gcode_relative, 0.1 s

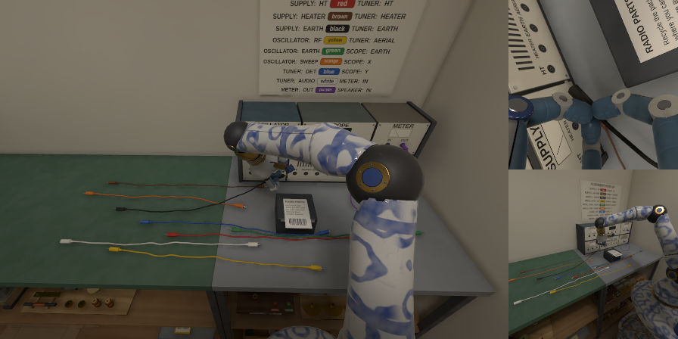R 592 92 126, 36 -42 -83, -38 75 -54, 2, tips 0 -9 129, 9 2 132, -8 2 132. Base. Head 1 39. Camera 26 153 619, 78 2 -63, 2 -100 0

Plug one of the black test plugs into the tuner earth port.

G91 G1 X6.7 Y-25.1 Z4.2 A0.2 B-0.8 C4.9 S0.0
M100 (thumb) 0.0 1.8 -0.5
M100 (index) -1.3 -1.3 -0.4
M100 (middle) 1.3 -1.4 -0.4
